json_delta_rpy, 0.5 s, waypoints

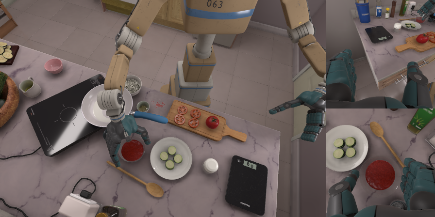R 657 -442 71, 43 20 -88, 41 -91 -1, 132, tips 0 -79 182, 43 79 185, 14 79 185, -14 79 185, -43 79 185. L 580 326 108, 56 -64 -52, -74 -67 3, 156, tips 0 97 180, 43 -93 183, 14 -93 183, -14 -93 183, -43 -93 183. Camera 897 -348 879, -47 7 -88, 6 100 5

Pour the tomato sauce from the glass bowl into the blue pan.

{"right": {"position": {"x": 0.2, "y": 0.0, "z": -7.1}, "rotation": {"roll": -0.3, "pitch": -0.2, "yaw": 0.4}, "grip": 0.88, "thumb": {"thumb_x": 0.0, "thumb_y": -5.1, "thumb_z": -1.8}, "index": {"index_x": 0.0, "index_y": 1.6, "index_z": -1.0}, "middle": {"middle_x": 0.0, "middle_y": 1.6, "middle_z": -1.0}, "ring": {"ring_x": 0.0, "ring_y": 1.6, "ring_z": -1.0}, "little": {"little_x": 0.0, "little_y": 1.6, "little_z": -1.0}}, "left": {"position": {"x": -0.4, "y": -0.1, "z": 0.3}, "rotation": {"roll": 0.0, "pitch": -0.1, "yaw": 0.0}}}
